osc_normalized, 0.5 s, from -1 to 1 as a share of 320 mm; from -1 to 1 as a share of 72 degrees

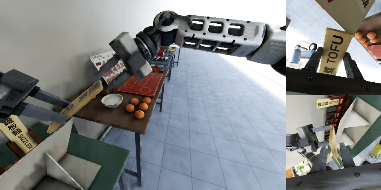R 404 26 381, -14 82 -56, 9 -55 -83, 30. L 383 133 321, 13 -71 -70, 98 18 0, 49. Base. Camera 128 -19 499, 84 -18 -51, -21 -98 0

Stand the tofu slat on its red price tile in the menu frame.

[-0.019, 0.113, -0.077, 0.000, 0.000, 0.000, 0.45, 0.000, 0.000, 0.000, 0.000, 0.000, 0.000, 0.35, 0.000, 0.000, 0.000]
